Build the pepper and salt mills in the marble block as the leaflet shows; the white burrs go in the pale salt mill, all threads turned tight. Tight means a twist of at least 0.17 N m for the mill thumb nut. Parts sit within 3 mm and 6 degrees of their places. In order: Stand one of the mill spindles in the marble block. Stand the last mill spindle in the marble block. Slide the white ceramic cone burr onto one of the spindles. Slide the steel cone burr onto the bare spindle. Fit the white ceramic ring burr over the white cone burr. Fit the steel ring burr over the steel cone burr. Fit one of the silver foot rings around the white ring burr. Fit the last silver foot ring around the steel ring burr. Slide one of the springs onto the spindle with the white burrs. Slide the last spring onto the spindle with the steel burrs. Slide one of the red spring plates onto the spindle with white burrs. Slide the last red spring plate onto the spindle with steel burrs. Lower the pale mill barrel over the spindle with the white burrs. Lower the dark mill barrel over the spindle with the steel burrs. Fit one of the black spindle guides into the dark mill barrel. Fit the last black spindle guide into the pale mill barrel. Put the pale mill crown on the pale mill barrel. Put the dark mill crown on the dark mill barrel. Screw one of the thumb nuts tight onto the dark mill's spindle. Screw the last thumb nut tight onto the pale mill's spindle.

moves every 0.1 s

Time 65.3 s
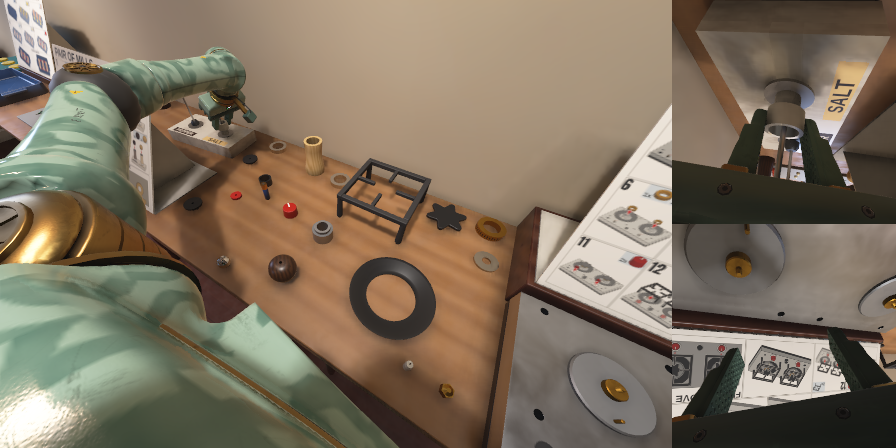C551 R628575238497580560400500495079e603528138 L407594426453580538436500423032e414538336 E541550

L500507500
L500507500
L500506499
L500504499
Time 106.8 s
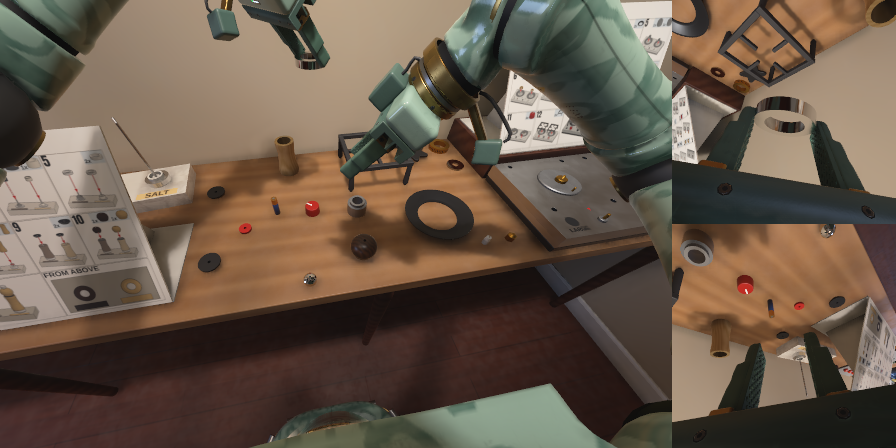C551 R504554321443580520466500406038e600545307 L487535369542580543428500569053e428522293 E491551

B498544500
B498549499
B498552499
B498555500
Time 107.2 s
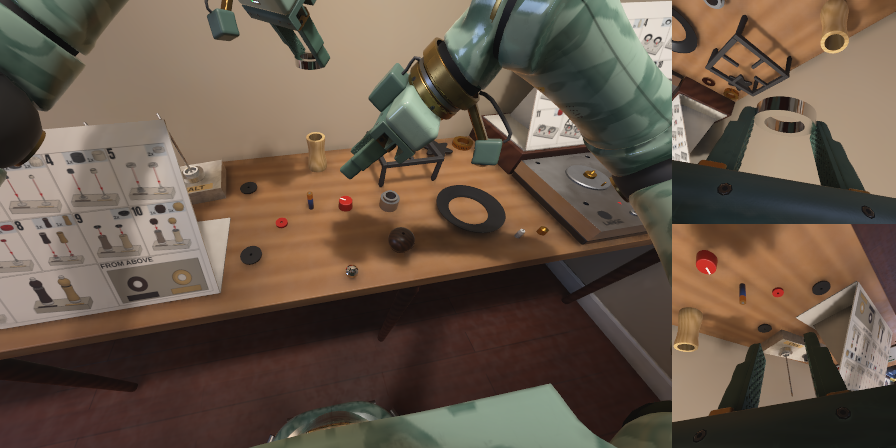C551 R504554321443580520466500406038e601545307 L487535369542580543428500569053e429522293 E491551

B498559500
B498561499
B498563499
B498565500
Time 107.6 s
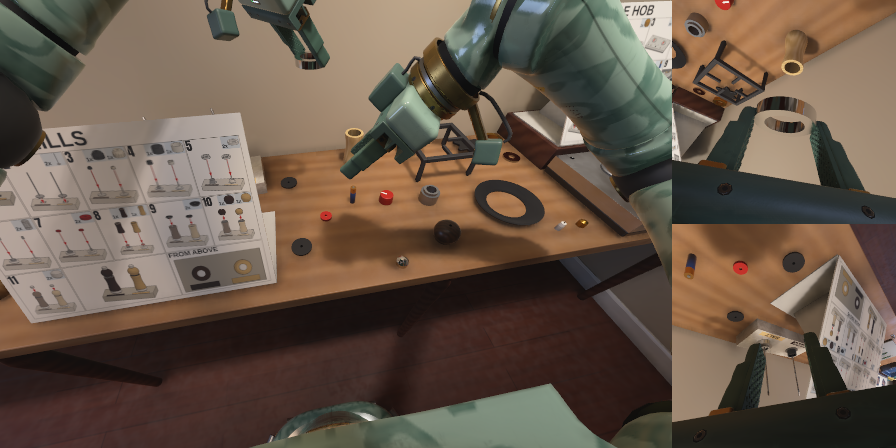C551 R504554321443580520466500406038e601545308 L487535369542580543428500569053e429522293 E491551

B497567499
B497567499
B498568499
B498568500
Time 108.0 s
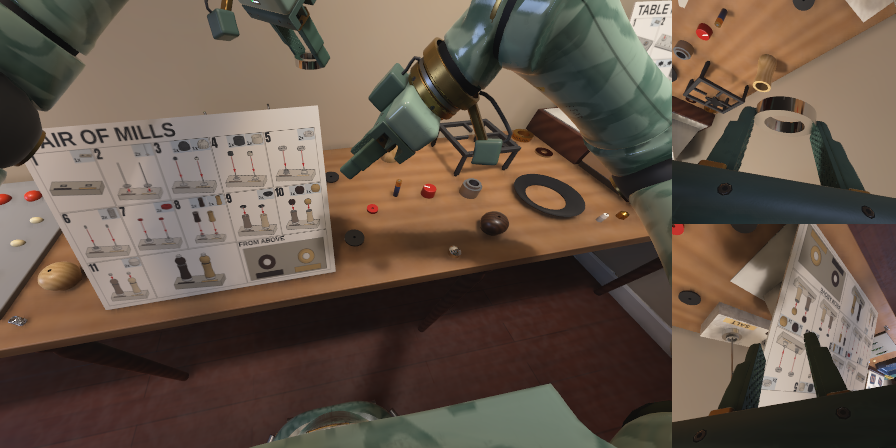C551 R504554321443580520466500406038e598545307 L487535369542580543428500569053e426522293 E491551

B497567500
B497567499
B498566499
B498563499
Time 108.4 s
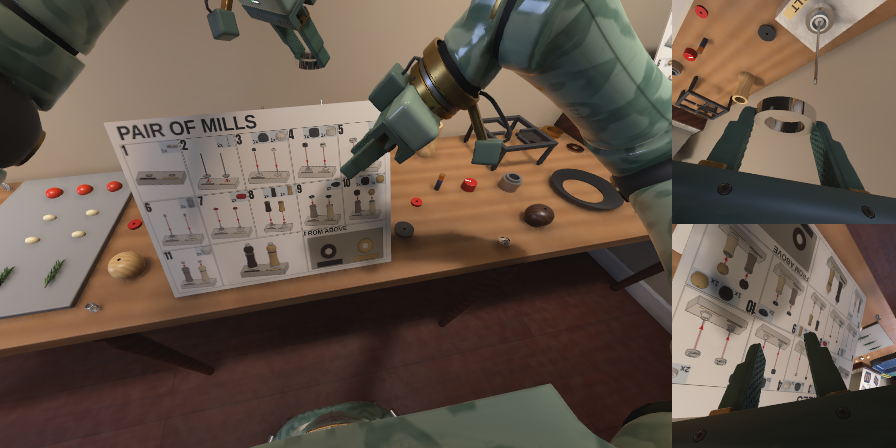C551 R504554321443580521466500406038e602545308 L487535369542580543428500569053e429522294 E491551

B498562499
B498560500
B497556500
B498553499
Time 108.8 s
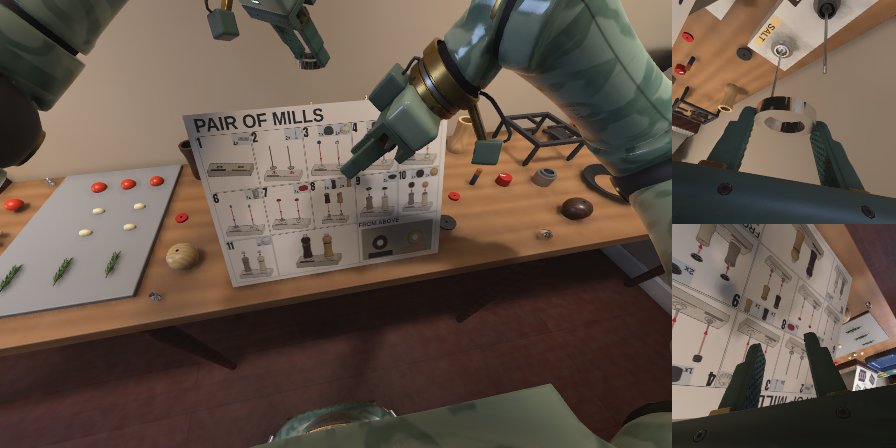C551 R504554321443580520466500406038e601545308 L487535369542580543428500569053e429522293 E491551

B498550499
B498545500
B499541500
B499537500
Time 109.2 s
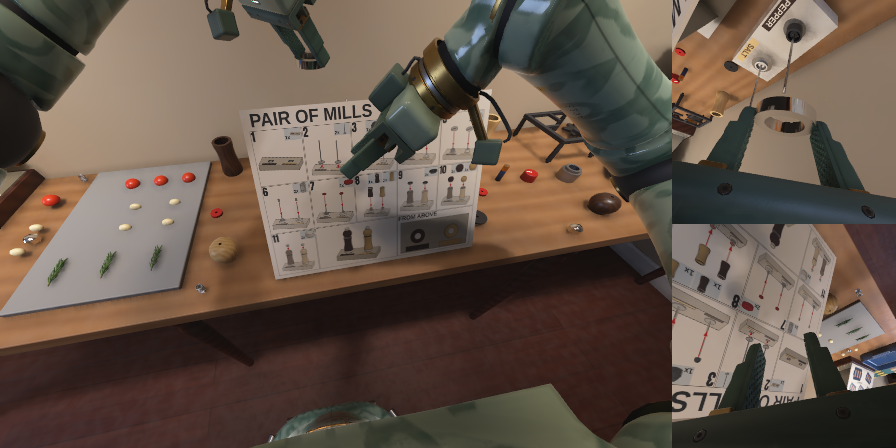C551 R504554321443580520466500406038e600545307 L487535369542580543428500569053e428522293 E491551

B499532500
B499527500
B499522499
B499517499
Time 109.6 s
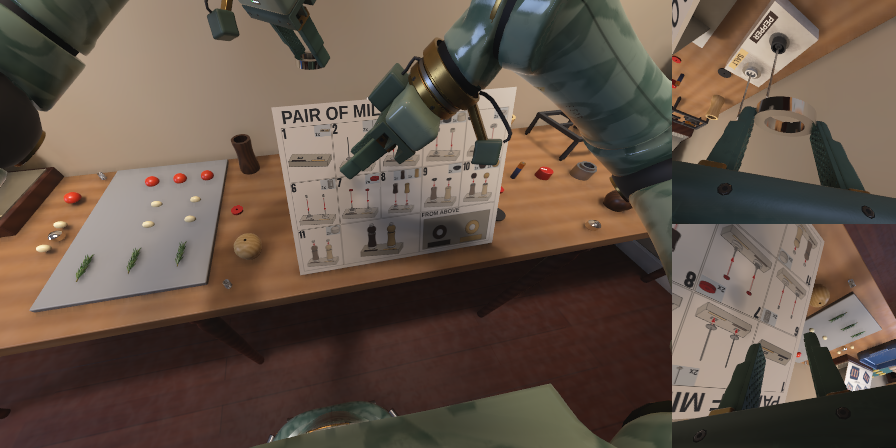C551 R504554321444580520466500406038e599545307 L487535369542580543428500569053e427522293 E491551

B499512500
B500506500
hold
hold
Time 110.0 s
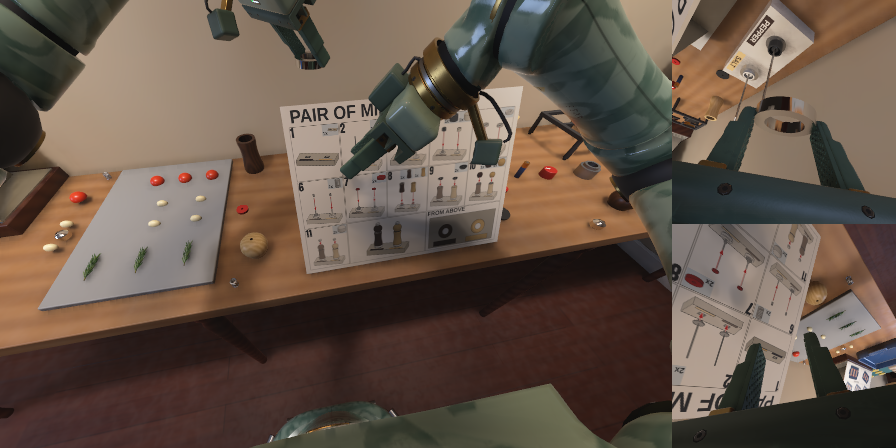C551 R504554321443580520466500406038e598545307 L487535369542580543428500569053e426522293 E491551

hold
hold
R495503497
R490509494500501500500
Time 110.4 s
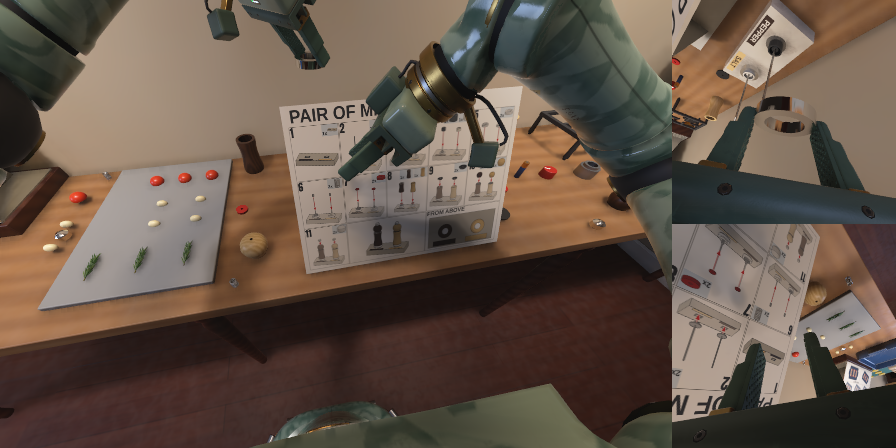C551 R503555320443580520466500406038e598545307 L487535369542580543428500569053e426522293 E491551

R481517489500503500500
R473523484500504500500
R467528481500504500500
R465531480500504500500
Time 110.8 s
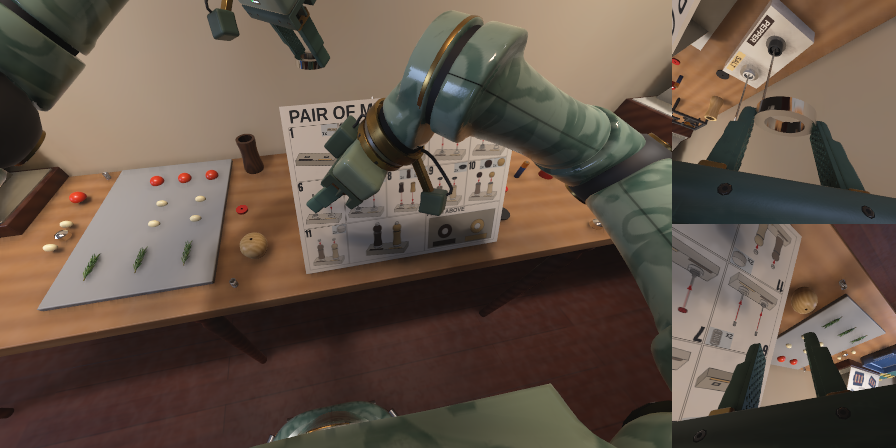C551 R493564314445580523461500408038e588549311 L487535369542580543428500569053e426522293 E491551

R464533480501504500500e461520510
R464533481501504500500e458522507
R463533481500504500500e458522504
R464533482500504500500
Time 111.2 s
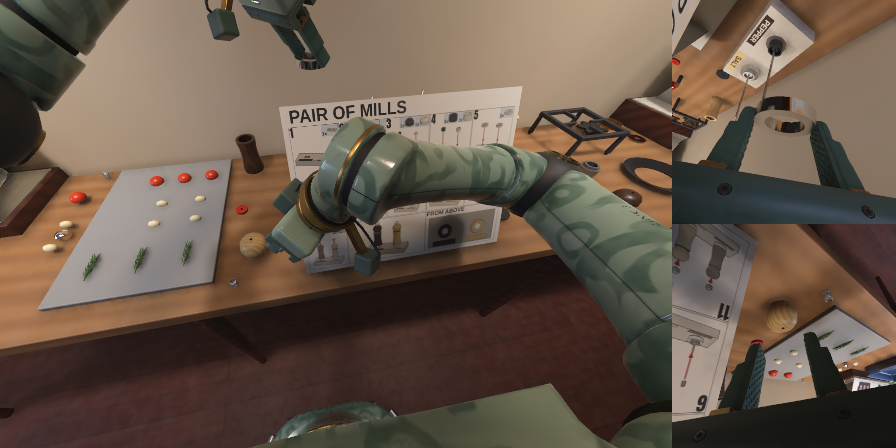C551 R477579306446580527456500410038e571558314 L487535369542580543428500569053e426522293 E491551

R464534482500505500500
R464534484500505500500
R466532485501504501500
R470529487501503501500
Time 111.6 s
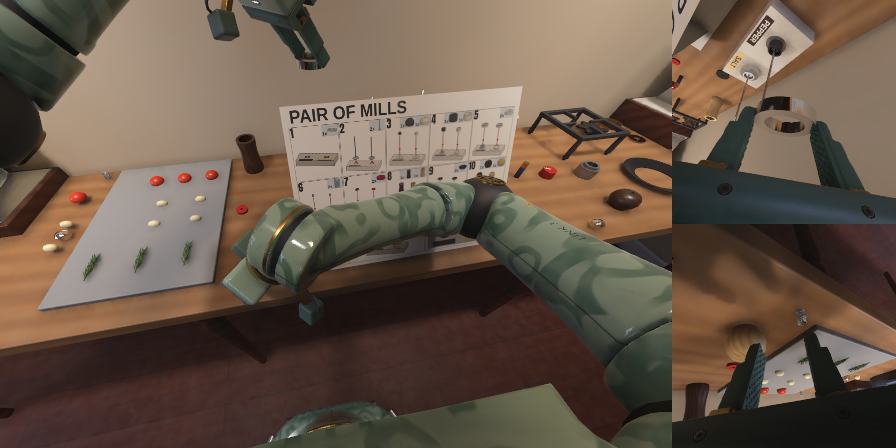C551 R460595298448580531449500414038e553567312 L487535369542580543428500569053e426522293 E491551

R479521490500502500500
R487513494500502500500
R494506497
hold
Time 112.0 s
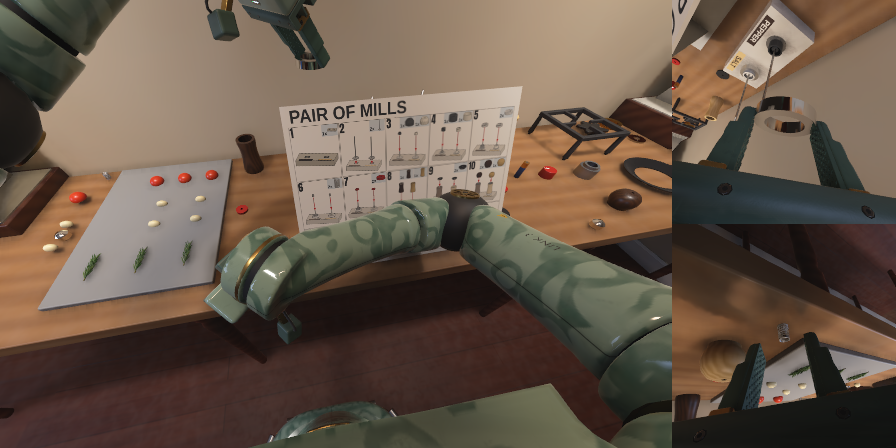C551 R454600296449580532447500415038e546571309 L487535369542580543428500569053e426522293 E491551

hold
hold
R498501502500500500489
R494504505
R490508507
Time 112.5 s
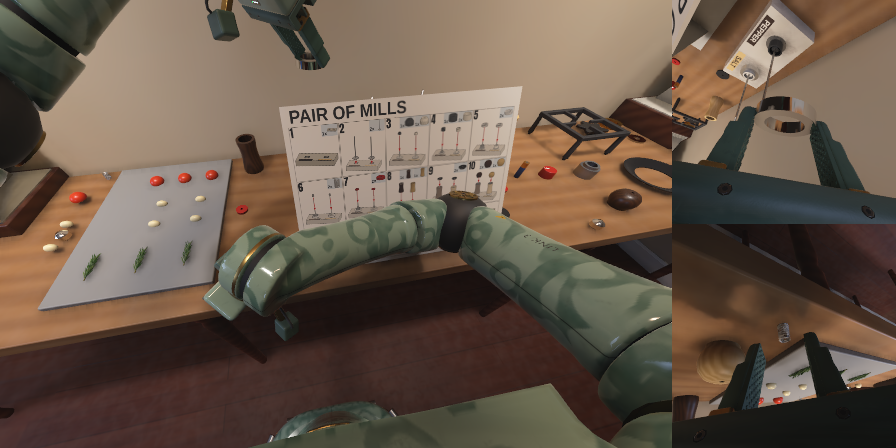C551 R453602297449580532447500415038e546572309 L487535369542580543428500569053e426522293 E491551

R488510508
R490508506
R493506504
hold
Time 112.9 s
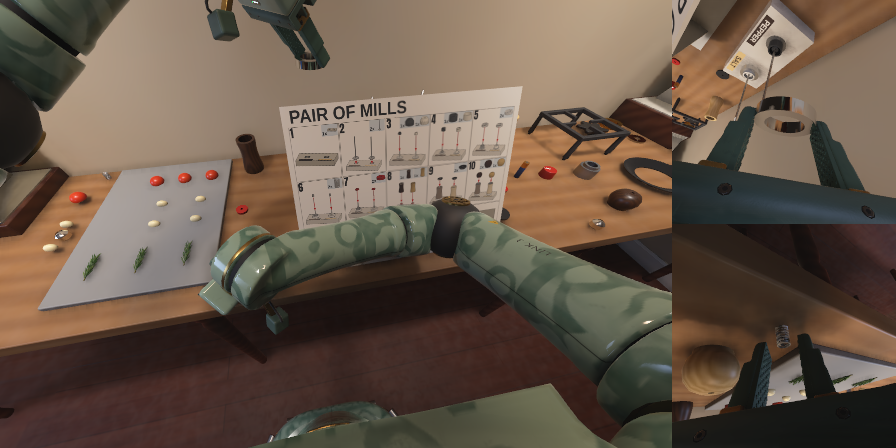C551 R449605300449580532447500415027e543573307 L487535369542580543428500569053e426522293 E491551

R499500500
hold
R500499500500500500474
hold
hold
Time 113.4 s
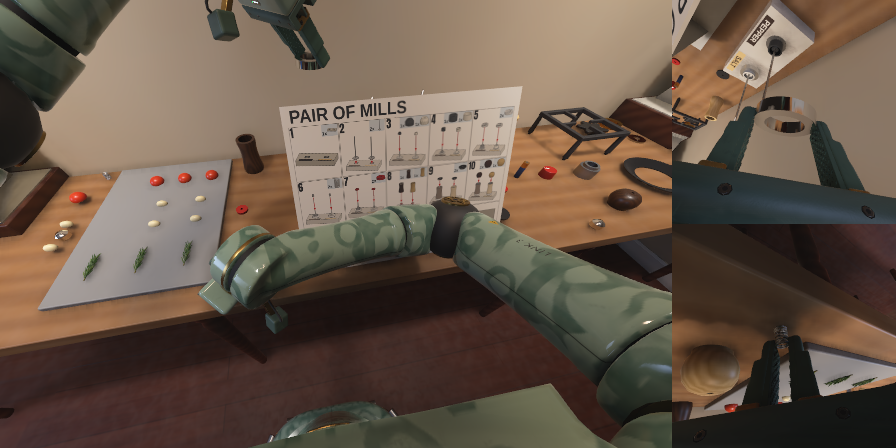C551 R449605300449580532447500415011e543574307 L487535369542580543428500569053e426522293 E491551

hold
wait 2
R500493499 L499498497500502500500
R500486499 L498497493500504500500
R501478499 L496494488500507500500
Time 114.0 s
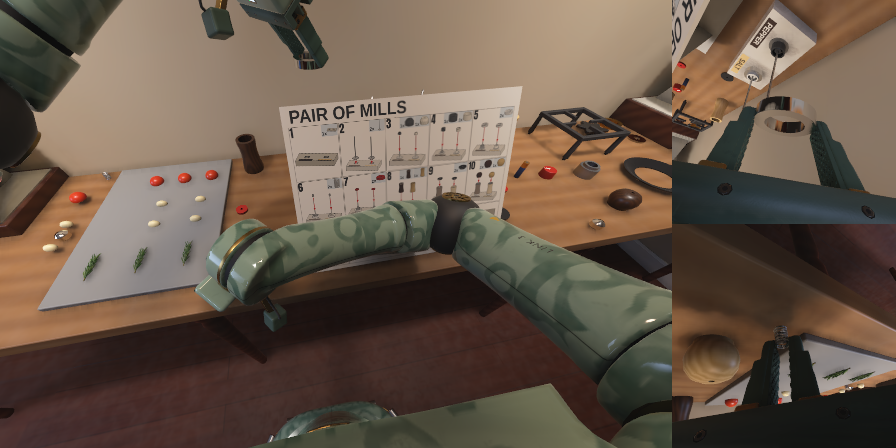C551 R449601300449580532448500415011e543572308 L487535367543580542431500572053e425522292 E491551

R503473501 L494492483500510500500
R510471504500499500500 L493490478500514500500
R518471507500498500500 L491489476500515500500
R526467510500497500500 L492489478500514500500
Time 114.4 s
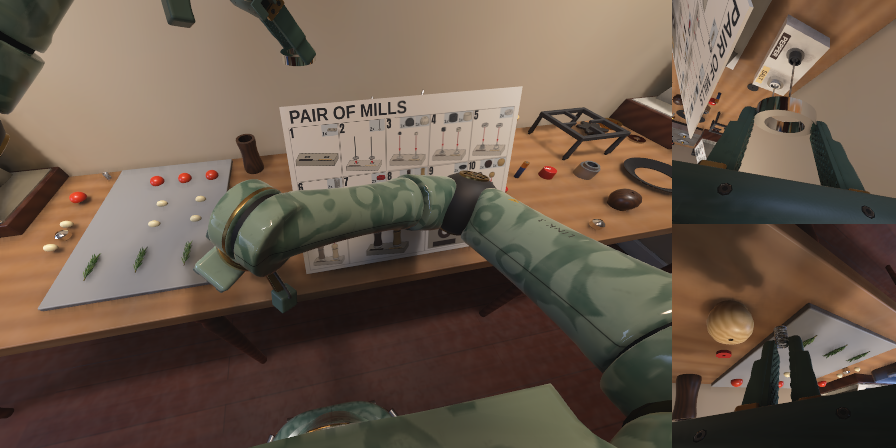C551 R454588302448580531449500414011e546565312 L483531358551580533446500584053e418523291 E491551

R530462512500497500500 L494491481499512500500
R532460513500497500500e531476509 L496493486499509500500
R533460513500497499500e531476507 L497495491500506500500
R533460514500497499500
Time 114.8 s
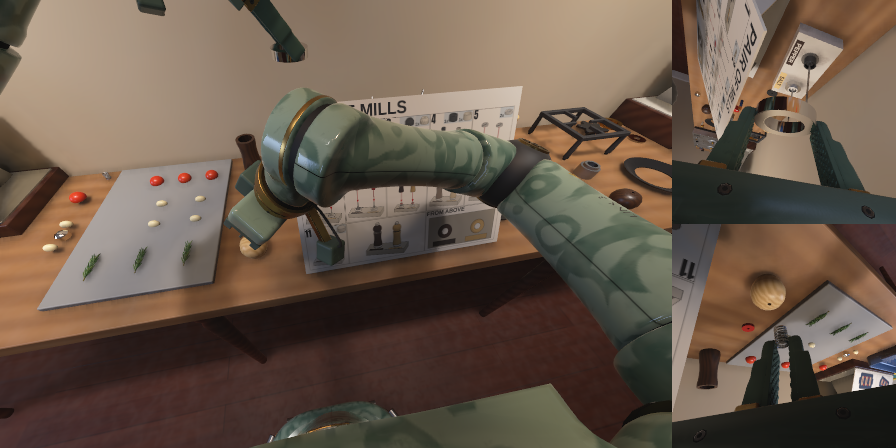C551 R468571308447580528453500412011e559554316 L482528353555580526457500590053e415522290 E491551

R532459514499497500500
R533458513499497500500
R533459513500497500500
R532459513500497500500
